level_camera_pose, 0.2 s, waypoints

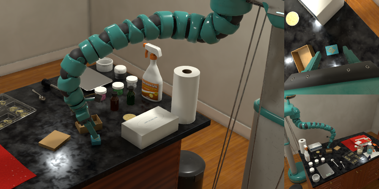R -163 1012 1516, 40 91 9, 21 0 -98, 72. Camera 1073, 1 49 87, 100 -3 0
R459753629540591509521500402072

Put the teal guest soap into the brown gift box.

R460758629540591509521500402066
